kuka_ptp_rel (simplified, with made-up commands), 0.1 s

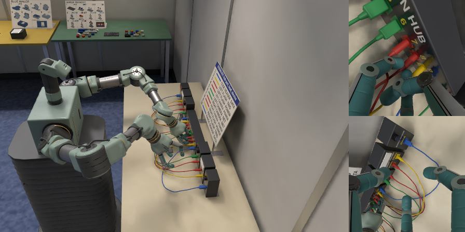R joints 132 49 -124 118 -121 75 51, 549 -257 222, 57 -1 -82, -82 1 -57, 59, tips 0 -37 146, 32 19 146, -32 18 147. L joints 100 13 -116 84 -135 68 66, 672 43 52, 58 0 -82, 82 0 58, 22, tips 0 -28 101, 12 -7 146, -12 -7 147. Torso joints 297. Base. Camera 397 -1129 1127, 13 79 -60, 99 -13 4

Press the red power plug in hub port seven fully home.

R: GRIP(59.1)
L: PTP_REL {A1 0.50, A2 1.18, A3 -0.06, A4 1.31, A5 -0.12, A6 0.09, A7 -0.01}
L: GRIP(20.6)
